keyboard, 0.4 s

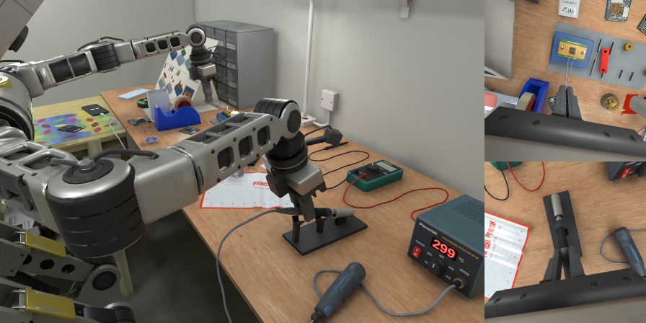R 110 387 546, 29 94 16, 48 0 -88, 15. L -121 356 1174, 12 99 7, 48 0 -88, 1. Base. Camera 460, -1 46 89, 100 2 0

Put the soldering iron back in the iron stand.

R> d3 f9 w2 i2 l4 x14 L> x1
